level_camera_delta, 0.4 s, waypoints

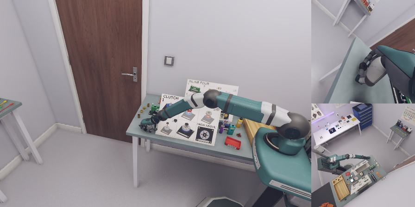R -26 857 916, -3 99 11, -89 -7 45, 11, tips 17 28 106, 18 63 107, 6 44 71. Base. Camera 859, 3 55 83, 100 -6 0

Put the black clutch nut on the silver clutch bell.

R500483500500500500489t501508497i502490496m500500496 B500500500
